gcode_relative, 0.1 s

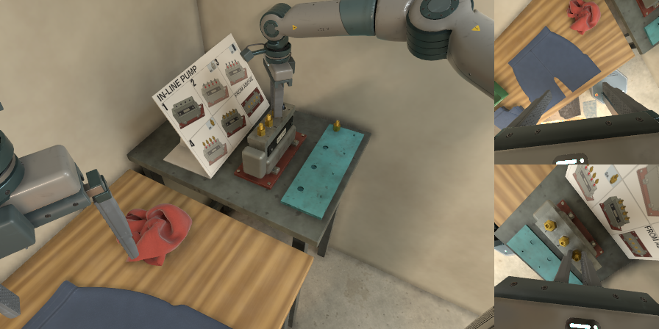R 794 -110 170, 0 0 -100, 95 -32 0, 21. L 411 437 394, 0 0 -100, 0 -100 0, 128. Base. Camera 150 325 752, 62 -31 -72, -50 -87 -5

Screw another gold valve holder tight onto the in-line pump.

T1 G91 G1 X-0.3 Y-0.1 Z0.0 A0.0 B0.0 C-0.7 S0.5
